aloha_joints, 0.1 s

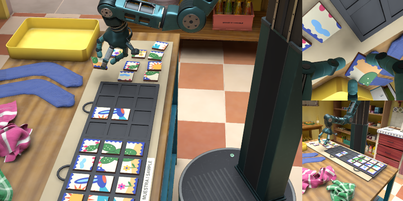R joints 26 22 81 -18 -114 -28, 481 -234 91, 38 -19 -90, 92 3 38, 45, tips 0 -22 150, 30 17 153, -31 18 153. Torso joints 811. Base. Camera 680 946 879, -23 -74 -64, -95 32 -3
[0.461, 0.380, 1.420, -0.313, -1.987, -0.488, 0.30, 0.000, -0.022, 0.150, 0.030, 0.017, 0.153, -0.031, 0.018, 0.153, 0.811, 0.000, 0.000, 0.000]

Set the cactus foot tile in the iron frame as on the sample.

[0.378, 0.301, 1.515, -0.527, -1.984, -0.863, 0.20, 0.000, -0.022, 0.150, 0.018, 0.010, 0.148, -0.018, 0.011, 0.149, 0.811, 0.000, 0.000, 0.000]
